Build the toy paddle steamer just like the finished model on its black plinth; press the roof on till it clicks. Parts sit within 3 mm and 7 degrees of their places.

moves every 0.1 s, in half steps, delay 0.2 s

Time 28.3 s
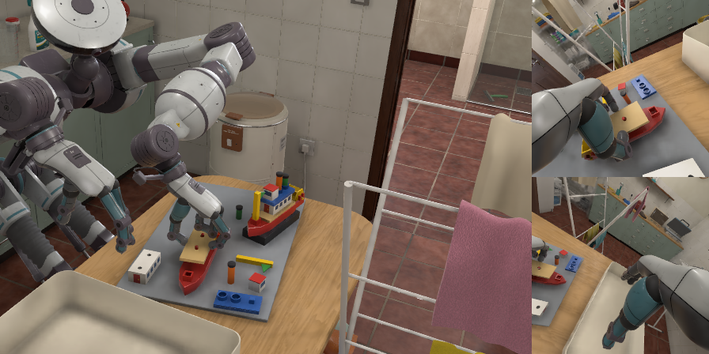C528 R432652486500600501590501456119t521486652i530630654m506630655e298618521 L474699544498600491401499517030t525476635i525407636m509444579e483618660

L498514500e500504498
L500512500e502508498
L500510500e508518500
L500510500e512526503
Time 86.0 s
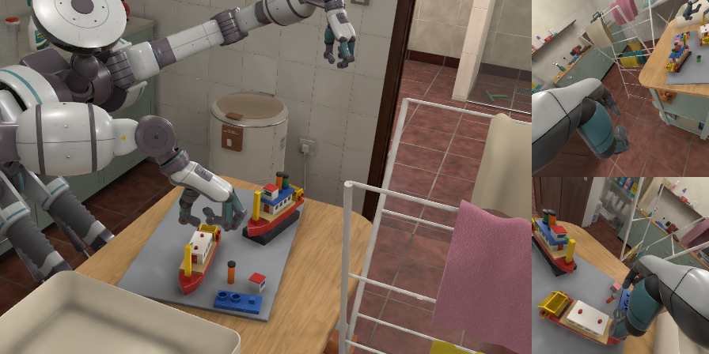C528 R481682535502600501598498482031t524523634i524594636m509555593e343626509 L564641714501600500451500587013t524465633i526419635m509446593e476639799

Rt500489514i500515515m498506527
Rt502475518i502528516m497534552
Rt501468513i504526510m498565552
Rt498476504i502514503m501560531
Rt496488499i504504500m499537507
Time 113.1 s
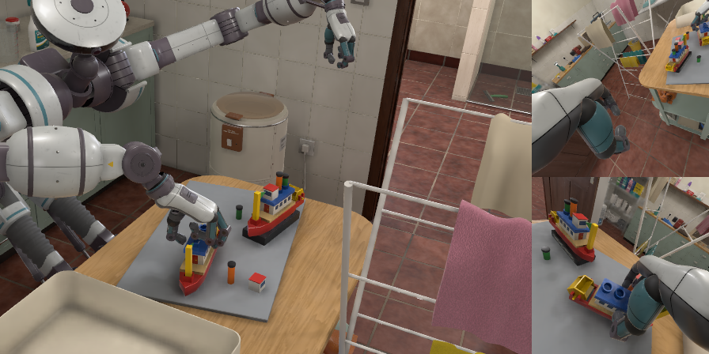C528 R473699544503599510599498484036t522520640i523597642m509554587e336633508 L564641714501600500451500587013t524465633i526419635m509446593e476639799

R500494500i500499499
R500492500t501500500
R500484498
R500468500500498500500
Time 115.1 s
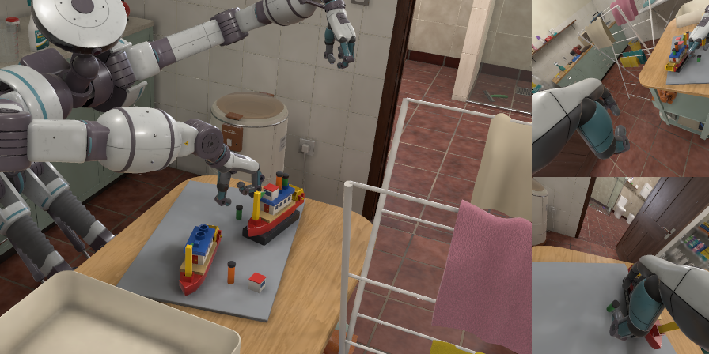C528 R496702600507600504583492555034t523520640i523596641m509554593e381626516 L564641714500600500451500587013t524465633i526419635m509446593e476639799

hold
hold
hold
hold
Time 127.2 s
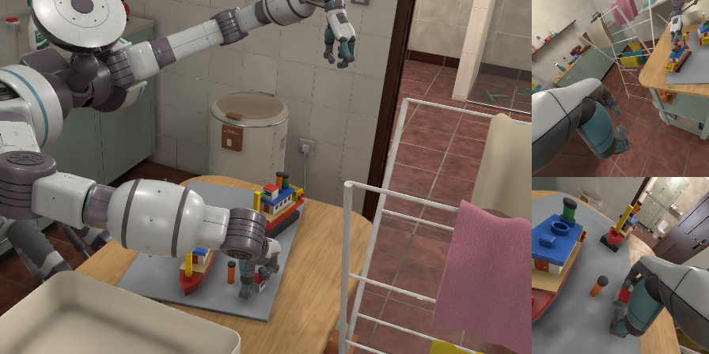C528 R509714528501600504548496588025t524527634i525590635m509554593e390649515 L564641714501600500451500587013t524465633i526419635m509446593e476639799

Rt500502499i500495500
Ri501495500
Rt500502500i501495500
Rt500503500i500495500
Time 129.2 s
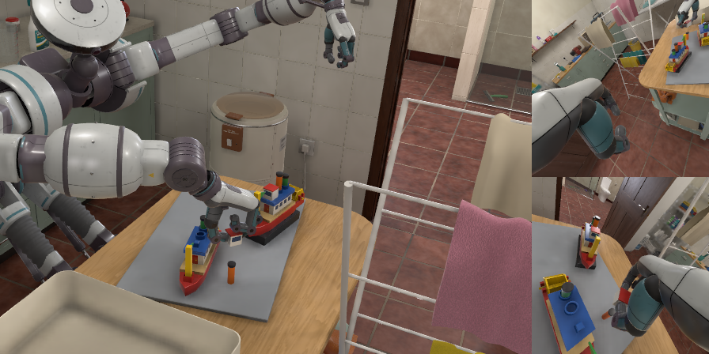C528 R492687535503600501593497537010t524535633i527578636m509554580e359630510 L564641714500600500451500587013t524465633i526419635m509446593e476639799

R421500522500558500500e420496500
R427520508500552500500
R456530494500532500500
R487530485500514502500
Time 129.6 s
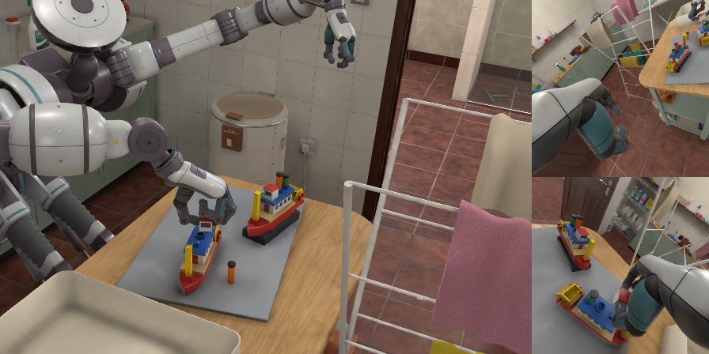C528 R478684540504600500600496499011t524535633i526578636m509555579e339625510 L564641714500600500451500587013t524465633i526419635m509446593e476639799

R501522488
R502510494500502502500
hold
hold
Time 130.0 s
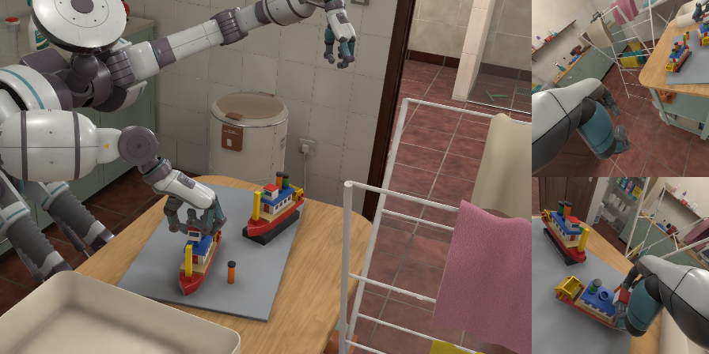C528 R473689538504600500599496484011t524535633i526578636m509555579e334627509 L564641714500600500451500587013t524465633i526419635m509446593e476639799

hold
hold
hold
hold
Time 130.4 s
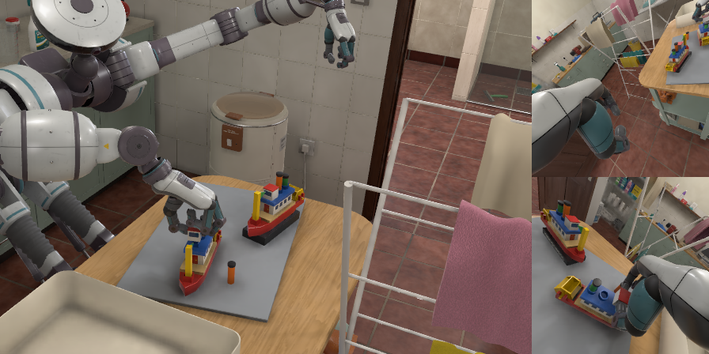C528 R472689538504600500599496484011t524535633i526578636m509555579e334627509 L564641714501600500451500587013t524465633i526419635m509446593e476638799

hold
R500500500500502500500
R502502498498508502500
R504504498496510502500
R504506500
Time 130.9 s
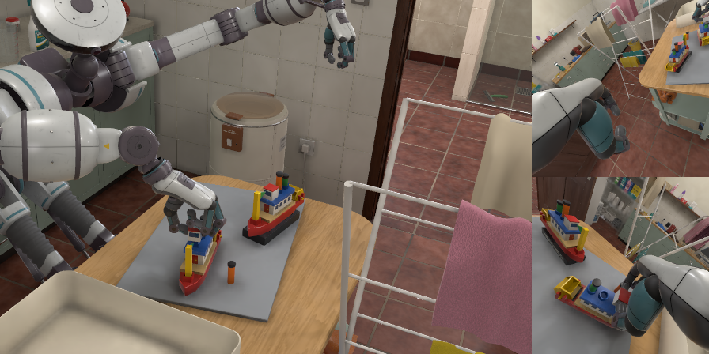C528 R473689538504600499598496482011t524535633i526578636m509555579e335627509 L564641714501600500451500587013t524465633i526419635m509446593e476639799

R502510500
R498510500
R498510500
R500510500
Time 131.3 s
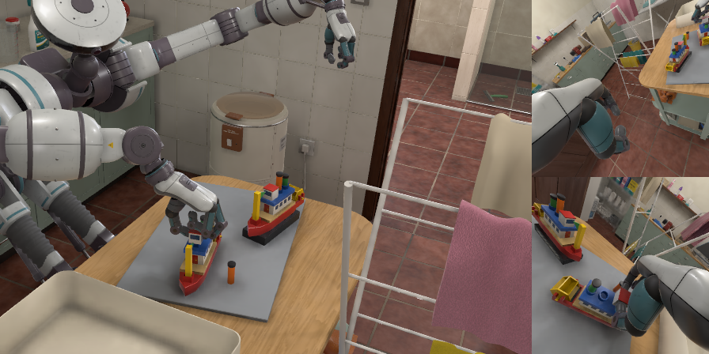C528 R473691538503600498598497479011t524535633i526578636m509555579e336626510 L564641714501600500451500587013t524465633i526419635m509446593e476639799

R502510500
R500510500
R500512500
R500508500
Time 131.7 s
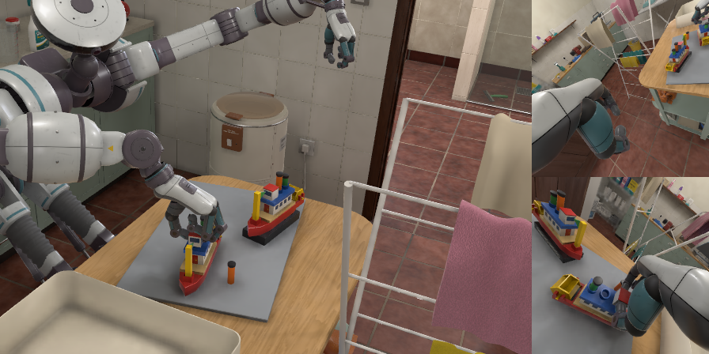C528 R473693538503600498598497479011t524535633i526578635m509555579e336626509 L564641714501600500451500587013t524465633i526419635m509446593e476638799

R500506500
hold
hold
Rt501506498i501492496m500501500
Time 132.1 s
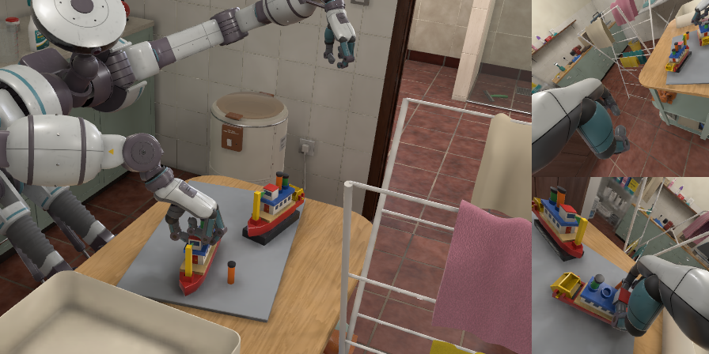C528 R473695538503600498598497479011t524535633i526578635m509555579e337627509 L564641714501600500451500587013t524465633i526419635m509446593e476639799

R500500500t500503499i500496498
R500498502t500499500i501500500m500499500
Ri500501500m500499500
R500496500t500499500
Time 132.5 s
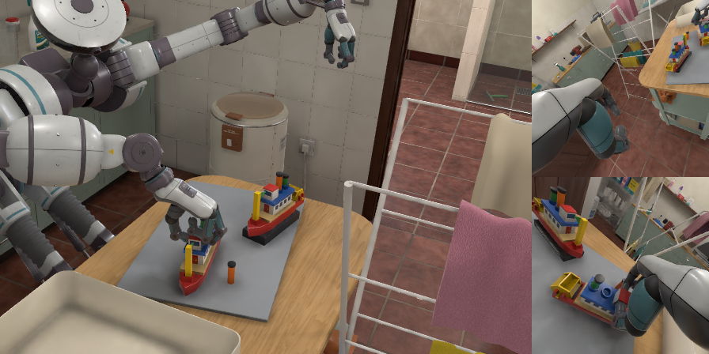C528 R473695538503600498598497479011t524535633i526579635m509555579e337627509 L564641714501600500451500587013t524465633i526419635m509446593e476639799

R500496500t500499500i500501500
R500488500t500498500i500502500
R500476500500502500500t500494500i499506499m500500502
R502452500500508500500i499507499m500500507
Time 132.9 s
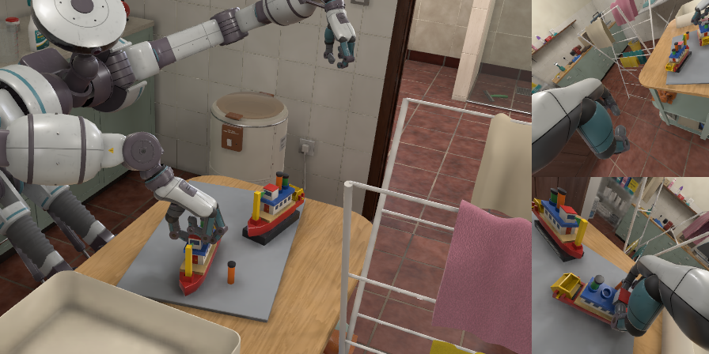C528 R473694538503600498598497479014t524533633i526581636m509554579e337626509 L564641714501600500451500587013t524465633i526419635m509446593e476639799

R508430496500518498500t500497500i499504500m500499509
R533418490500530498500t500501500m500499509e533456514
R557422481500540498500m500500507
R577458476500548498500
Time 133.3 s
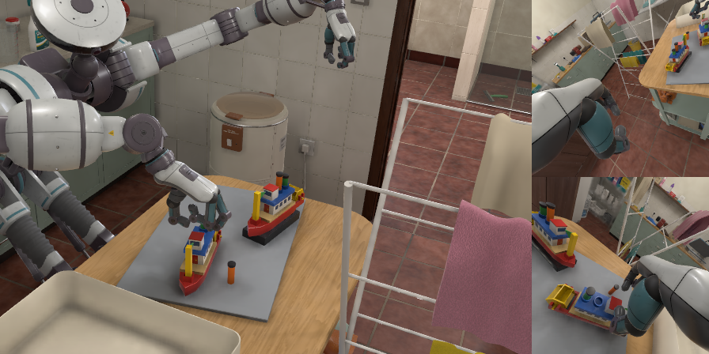C528 R474682537504600498595496469022t524528633i525587635m509554587e337622511 L564641714501600500451500587013t524465633i526419635m509446593e476639799

R582502473498552498500m500501502
R559556479498552498500m500501501
R533594490496550496500e581500513
R512604495496542496500e566516506
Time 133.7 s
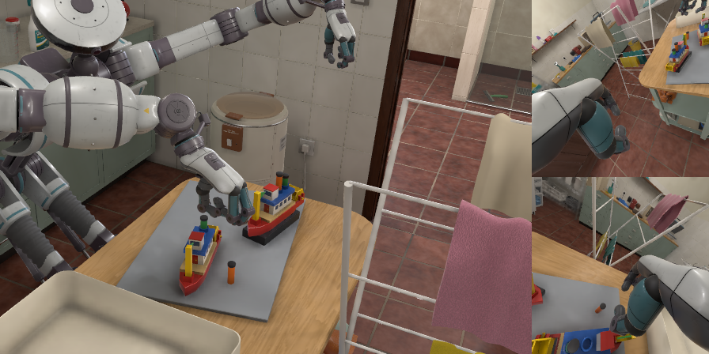C528 R490676532504600497578495438020t524530633i525587635m509554592e353611516 L564641714501600500451500587013t524465633i526419635m509446593e476639799

R504592498496532498500e554518503
R500566500498518498500e536516502
R500542502498508500500
R498524502498504500500
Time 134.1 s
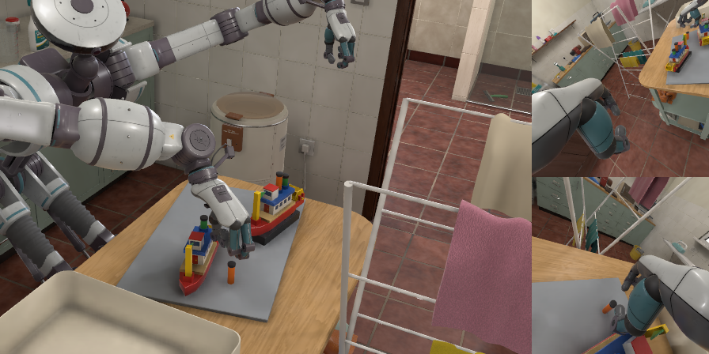C528 R493696531505600495558493419020t524530633i525587635m509555593e368612517 L564641714501600500451500587013t524465633i526419635m509446593e476639799

R500510500
hold
hold
hold
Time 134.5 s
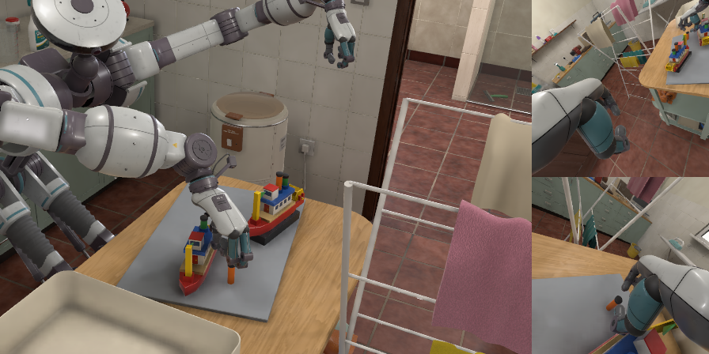C528 R492701531505600494556492417020t524530633i525587635m509555593e371614518 L564641714501600500451500587013t524465633i526419635m509446593e476639799

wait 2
R500508500502500500500
R500516498504500500500
R500526498
R500530500
R502526502
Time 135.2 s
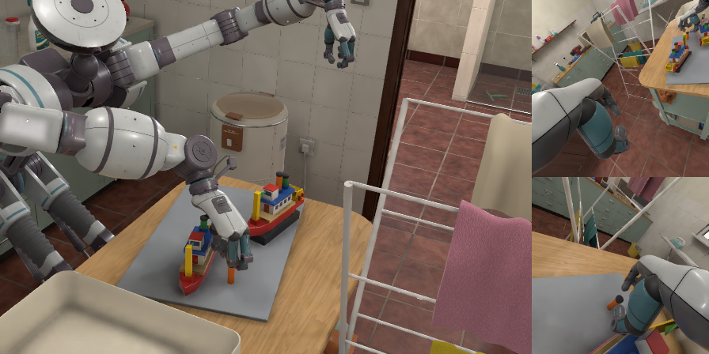C528 R493702531505600495556493417020t524530633i525587635m509555593e371614517 L564641714501600500451500587013t524465633i526419635m509446593e476639799

R502516500
R500508500
R498504500
hold
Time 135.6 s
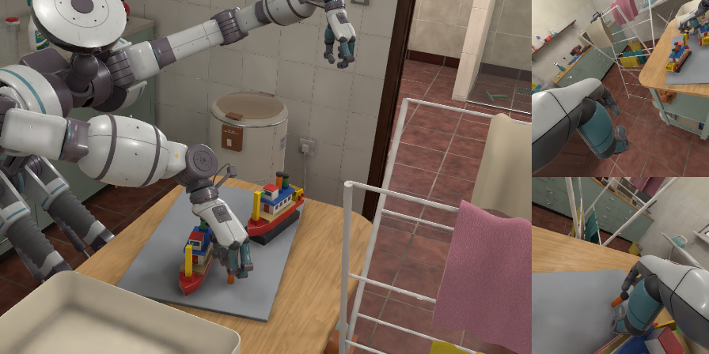C528 R493707531505600495556494417020t524530633i525587635m509555593e372616517 L564641714501600500451500587013t524465633i526419635m509446593e476639799

hold
Rt500502500i500498500
Rt500505500i501495500
Ri501495500
Ri501495500
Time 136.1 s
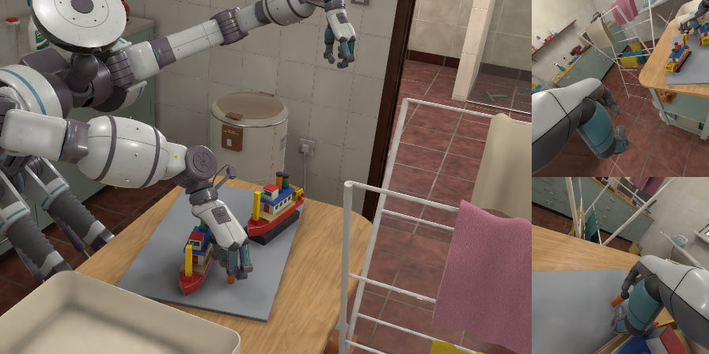C528 R493708531505600495556494417020t524530633i525586635m509555593e372616517 L564641714501600500451500587013t524465633i526419635m509446593e476639799

Ri500495500
Rt500501500i500495500
Rt500502500i500495500
Rt500503500i501495500
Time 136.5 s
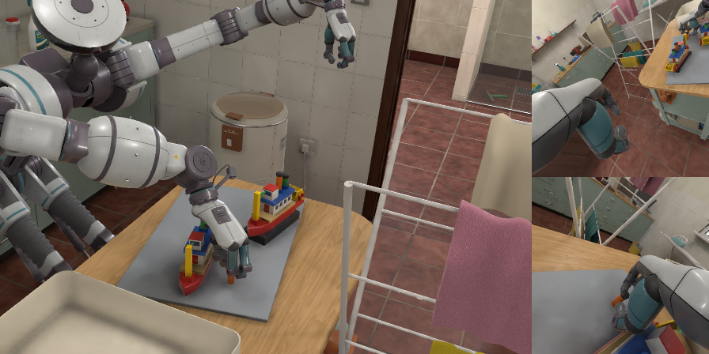C528 R493708531505600495556494417012t524535633i526580636m509555593e372616517 L564641714501600500451500587013t524465633i526419635m509446593e476639799

Rt500504500i501495500
Rt500504500i501495500
Rt500504500i500495500
Rt500500499i500498499
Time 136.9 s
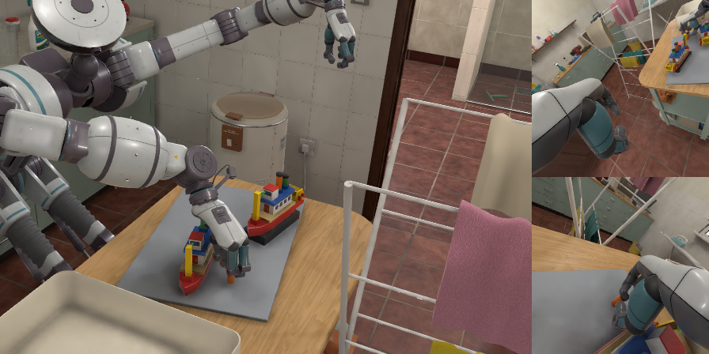C528 R493708531505600495556494417006t524538633i527573636m509555593e372616517 L564641714501600500451500587013t524465633i526419635m509446593e476639799

Rt501503498i501497497m500500497
Rt501506497i501494496m500499496
R500498500m500500496
R500486500t501507498i501493498m500500496
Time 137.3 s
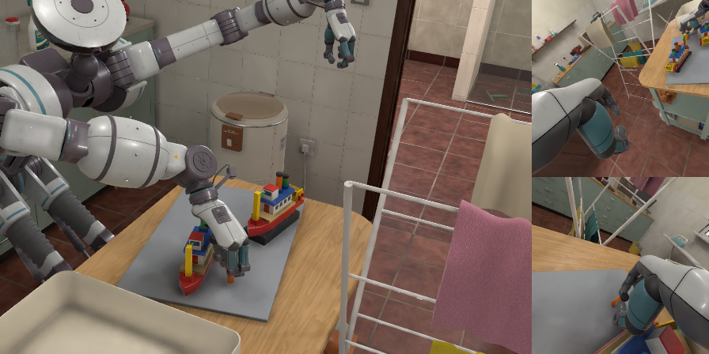C528 R493708531505600495556494417004t524538633i527571635m509555592e372616517 L564641714501600500451500587013t524465633i526419635m509446593e476639799

R500472500m500500496
R498448502500496500500i501493497m500500496
R494428506500490500500m500500496
R479410517500484500500e450478497
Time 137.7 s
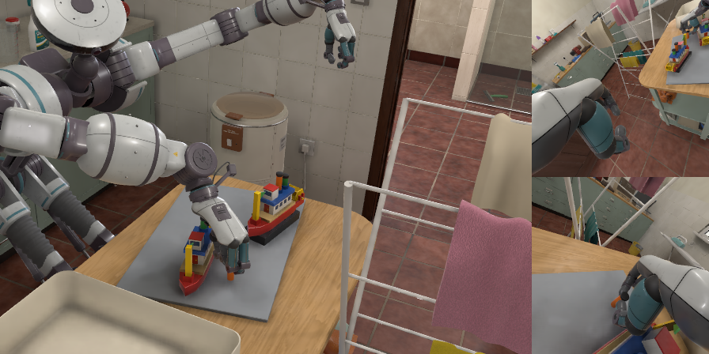C528 R493705531505600495556494417003t524540633i527570636m509554586e372615517 L564641714501600500451500587013t524465633i526419635m509446593e476639799

R462404532498480500500t501507497m500500496e436478496
R443412547498476500500e426482496
R431430556500476502500e422490494
R433470554500478502500m500501498e434506490
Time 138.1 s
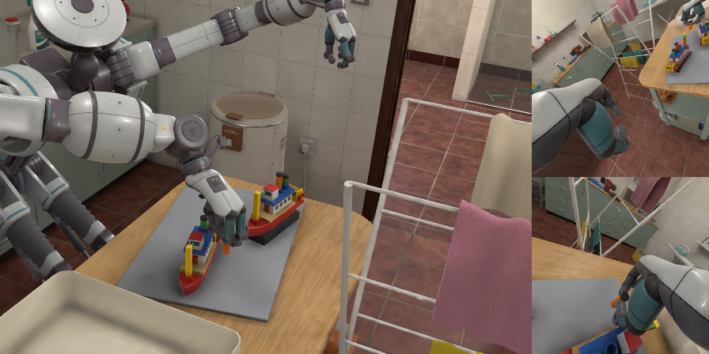C528 R488687534506600495565493424003t524540633i527570636m509554582e362610517 L564641714500600500451500587013t524465633i526419635m509446593e476638799

R443508547500484502500
R468530526500490502500
R491532510502494502500
R500524502
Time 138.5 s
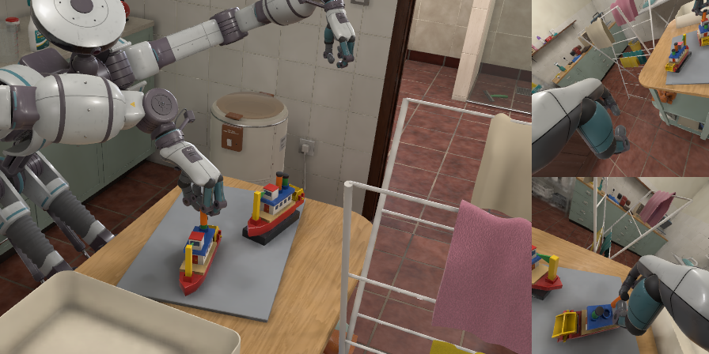C528 R476679545506600495575492434003t524540633i527570636m509555579e348611515 L564641714501600500451500587013t524465633i526419635m509446593e476639799

R500512500
hold
hold
hold
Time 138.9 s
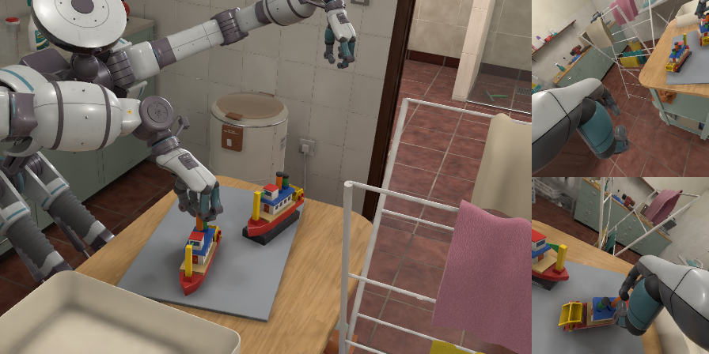C528 R474684547506600495577493437003t524540633i527570636m509556579e347612514 L564641714500600500451500587013t524465633i526419635m509446593e476639799

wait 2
R502502500
R504502496504500502500
R506504492
R504508494502500502500
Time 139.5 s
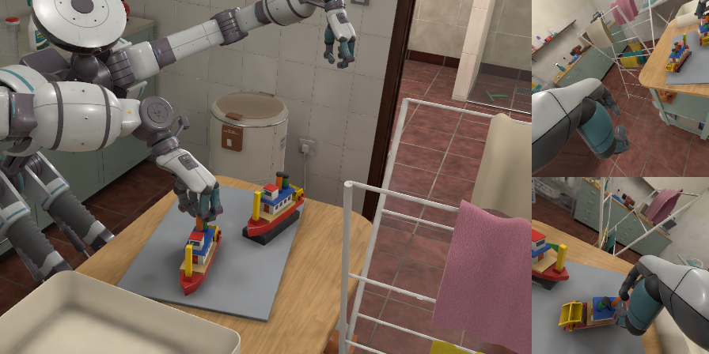C528 R474684547506600496577493437003t524540633i527570636m509556579e347612514 L564641714501600500451500587013t524465633i526419635m509446593e476639799

R500510498
R500508500
R500508500
R500510500
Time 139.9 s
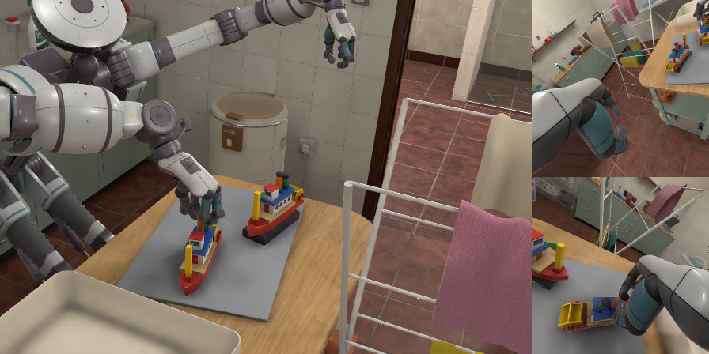C528 R474686546504600498578495437003t524540633i527570636m509556579e348613514 L564641714501600500451500587013t524465633i526419635m509446593e476639799

R500510500
R500508500
R500508500
R500508500
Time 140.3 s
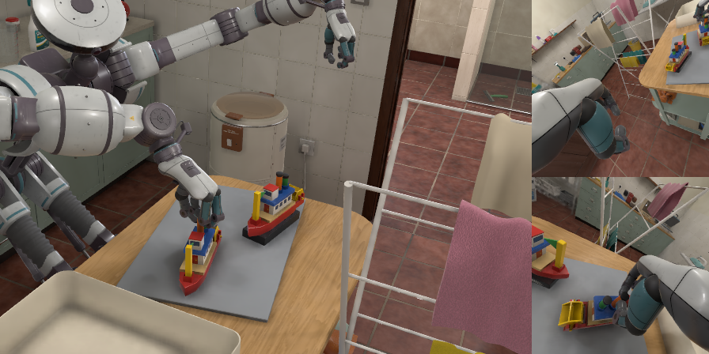C528 R474688546504600497578495437003t524540633i527570636m509556579e348613514 L564641714501600500451500587013t524465633i526419635m509446593e476639799

R500508500
hold
hold
R500502500t500506499
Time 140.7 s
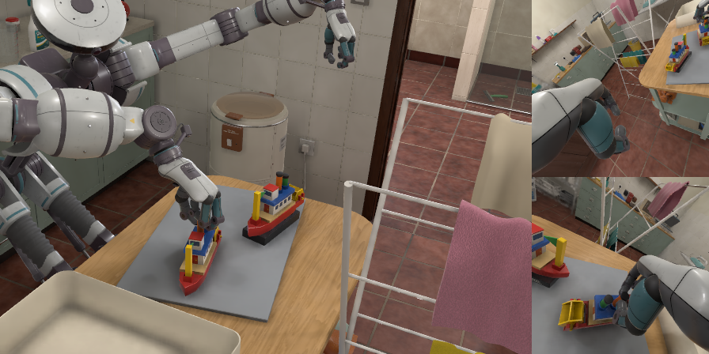C528 R474689546504600497577495437003t524540633i527570635m509556579e349614514 L564641714501600500451500587013t524465633i526419635m509446593e476639799

Rt500502500i500497499
R500500500t501500500i500499500
Rt500499500i500501500
R500500500
R500496500t500499499i500501499
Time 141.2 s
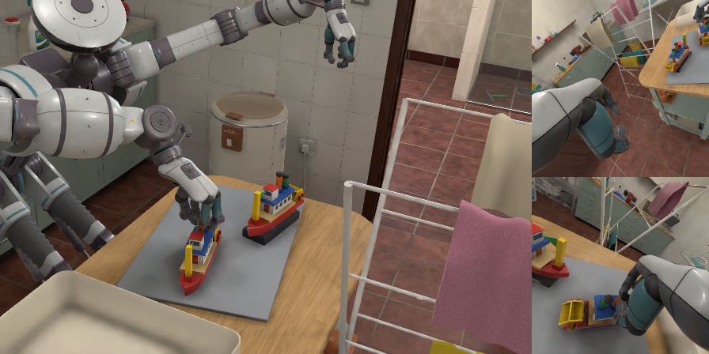C528 R474689546504600497577495437004t524539633i527571636m509556579e349614514 L564641714501600500451500587013t524465633i526419635m509446593e476639799

R500488500t501498499i500502499
R498476500t500494501i499507499m500499502
R496450502t500491502i498512500m500499507
R492424506t500490501i498513500m500498509e482482507
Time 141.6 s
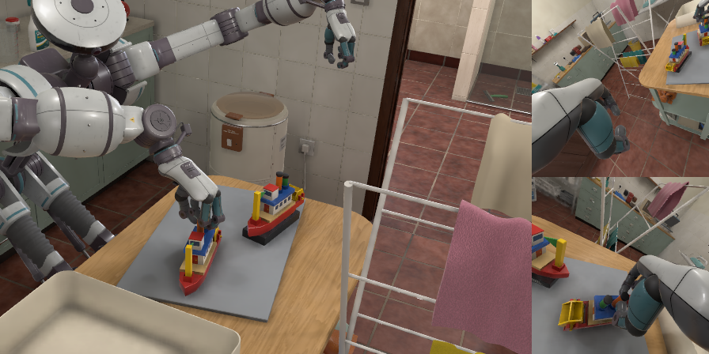C528 R474688546504600498577495437006t524537632i527573635m509556579e348613514 L564641714501600500451500587013t524465633i526419635m509446593e476639799

R479404513t500490501i499511500m500499509e473478509
R469396518502500502500t499492505i499509501m500500507e467472512
R461402522t499496504e465472514
R461418524t500499501m500501503e467478512
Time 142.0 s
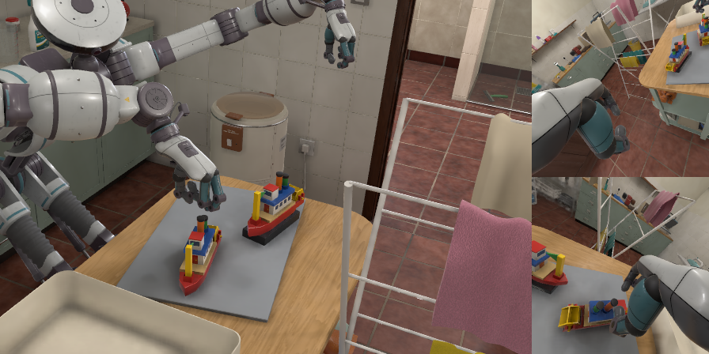C528 R473676547504600497577495437022t524527634i525586635m509553587e344610515 L564641714500600500451500587013t524465633i526419635m509446593e476639799

R469446518t501501497e478488507
R481474511
R492492504t500501498
R496496502
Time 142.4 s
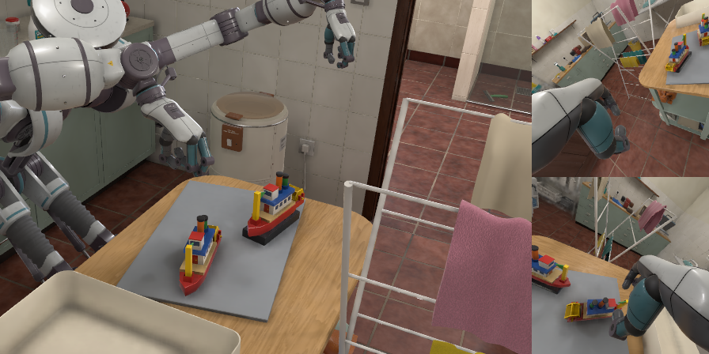C528 R464656552504600498577496437031t524522636i524593636m509554593e337605518 L564641714501600500451500587013t524465633i526419635m509446593e476639799

hold
hold
hold
hold
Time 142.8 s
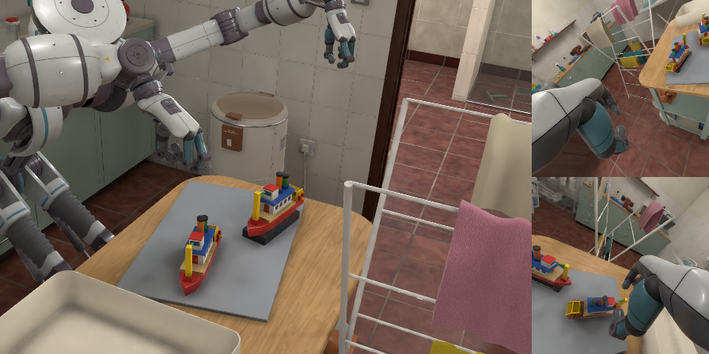C528 R463654553504600498577496437030t524523634i524593636m509554593e336605518 L564641714500600500451500587013t524465633i526419635m509446593e476639799

hold
hold
hold
hold
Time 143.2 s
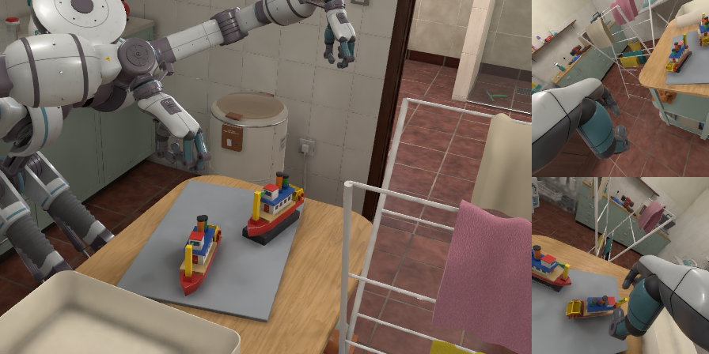C528 R463654553503600498578496437030t524523634i524593636m509554593e336605518 L564641714501600500451500587013t524465633i526419635m509446593e476639799

hold
hold
hold
hold
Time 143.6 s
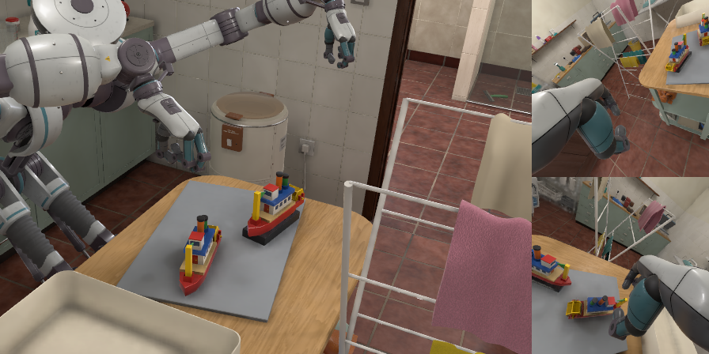C528 R463654553503600498578496437030t524523634i524593636m509554593e336605518 L564641714501600500451500587013t524465633i526419635m509446593e476639799

done
